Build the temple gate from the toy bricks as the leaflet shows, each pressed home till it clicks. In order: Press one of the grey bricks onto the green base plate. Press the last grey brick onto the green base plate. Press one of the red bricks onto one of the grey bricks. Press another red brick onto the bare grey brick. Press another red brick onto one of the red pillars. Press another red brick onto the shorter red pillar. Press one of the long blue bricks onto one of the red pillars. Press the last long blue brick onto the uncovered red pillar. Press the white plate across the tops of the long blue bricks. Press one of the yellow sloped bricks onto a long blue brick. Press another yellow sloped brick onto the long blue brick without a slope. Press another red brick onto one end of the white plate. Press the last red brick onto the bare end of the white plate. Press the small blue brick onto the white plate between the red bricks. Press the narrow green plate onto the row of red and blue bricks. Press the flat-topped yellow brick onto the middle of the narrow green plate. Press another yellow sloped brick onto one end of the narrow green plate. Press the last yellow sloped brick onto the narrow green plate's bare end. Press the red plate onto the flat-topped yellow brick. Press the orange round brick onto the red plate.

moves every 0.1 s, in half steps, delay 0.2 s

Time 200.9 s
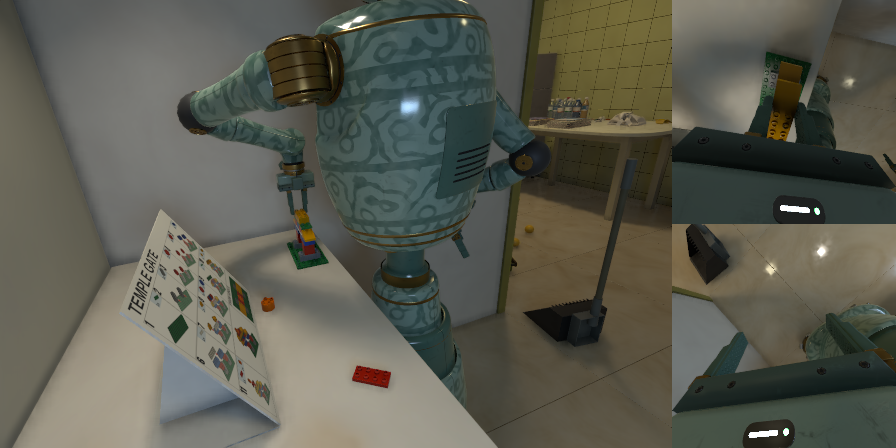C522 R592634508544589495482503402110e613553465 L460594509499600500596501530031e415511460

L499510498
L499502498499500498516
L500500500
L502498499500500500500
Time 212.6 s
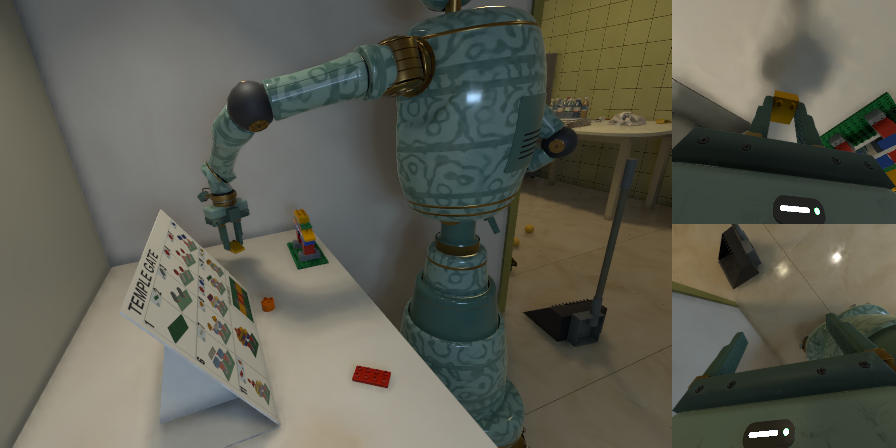C522 R636634550545589499491503400110e662553509 L418604474500600500569500573031e458509427

hold
hold
hold
hold
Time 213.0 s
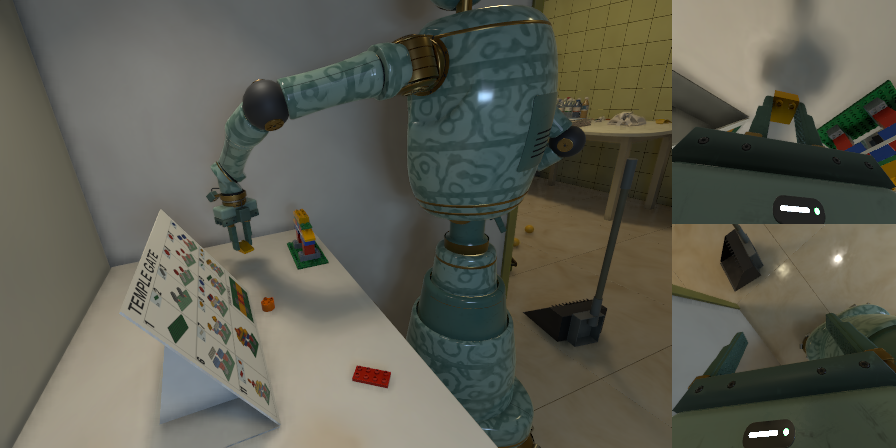C522 R639634550545589499491503400110e664553509 L421604473500600500568500573031e461509427

hold
L519488506500504500500
L539476512500510500500
L561462519500516500500
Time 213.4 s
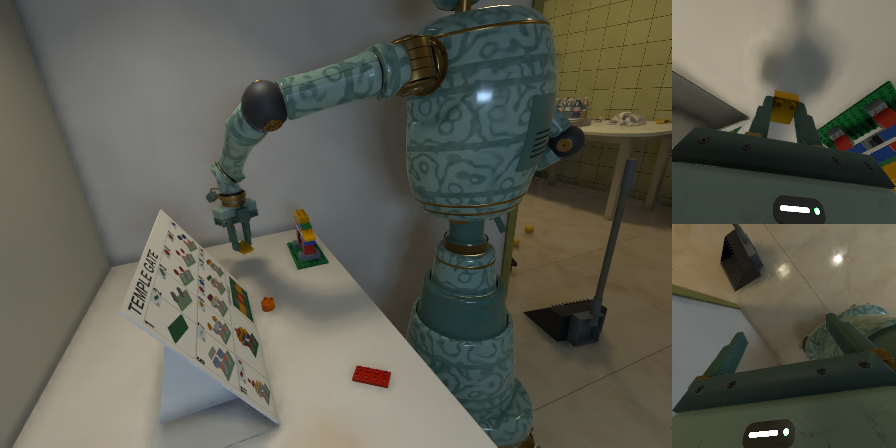C522 R639634550545589499491503400110e664553509 L422604473500600500568500573031e461508426

L577454525500522500500
L585448528500526500500
L587446529500530500500
L588446530498532501500
